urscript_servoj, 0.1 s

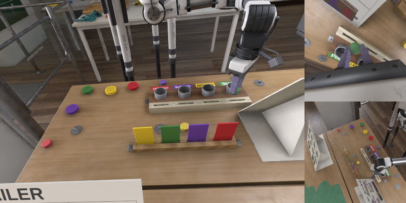R joints -63 97 86 105 83 92 115, 725 91 95, 0 0 -100, 40 -92 0, 29. Torso joints 628. Base. Camera 1045 -323 478, -70 22 -68, 38 92 -9
servoj([-1.1056, 1.6874, 1.5089, 1.8241, 1.4440, 1.5983, 2.0068])
rq_move(189)
set_torso([0.628])
set_base([0.000, 0.000, 0.0000])

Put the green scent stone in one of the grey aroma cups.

servoj([-1.2158, 1.6657, 1.4902, 1.9008, 1.4505, 1.6184, 2.1646])
rq_move(255)
set_torso([0.632])
set_base([0.000, 0.000, -0.0002])
